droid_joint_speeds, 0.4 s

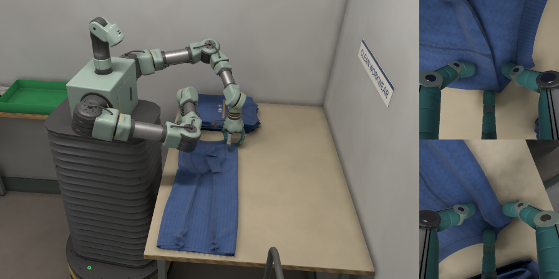R joints 73 -14 -90 96 -146 117 126, 314 172 817, 0 0 -100, -55 84 0, 42, tips 0 -29 147, 24 14 147, -25 15 147. L joints 100 33 -122 95 117 -74 40, 520 199 817, 0 -1 -100, -79 62 0, 41, tips 0 28 147, 25 -14 146, -25 -14 147. Torso joints 317. Base. Camera 658 -1330 1936, -13 80 -58, 98 18 4

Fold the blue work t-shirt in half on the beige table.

[0.01, 0.00, 0.00, -0.02, 0.01, -0.01, -0.02, 0.82, 0.000, 0.015, -0.001, -0.013, -0.006, -0.001, 0.010, -0.006, 0.000, 0.00, 0.01, -0.01, 0.03, -0.02, 0.01, 0.02, 0.82, 0.000, -0.017, 0.000, -0.010, 0.007, -0.001, 0.011, 0.007, 0.000, 0.000, 0.000, 0.000, 0.000]
